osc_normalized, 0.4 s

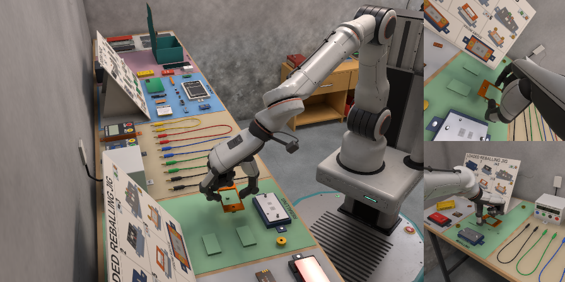R 679 -84 50, 3 -1 -100, 82 -56 3, 27, tips 23 33 156, 23 100 157, 9 62 97, -14 58 87, -31 57 78. Base. Camera 1254 452 721, -59 -61 -53, -70 71 -4

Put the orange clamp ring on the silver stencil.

[-0.299, 0.363, -0.015, 0.004, 0.001, 0.081, 0.82, 0.003, 0.019, -0.004, 0.003, -0.013, -0.004, 0.000, 0.000, -0.013, 0.001, 0.007, -0.014, 0.002, 0.006, -0.007, 0.000, 0.000, 0.000]
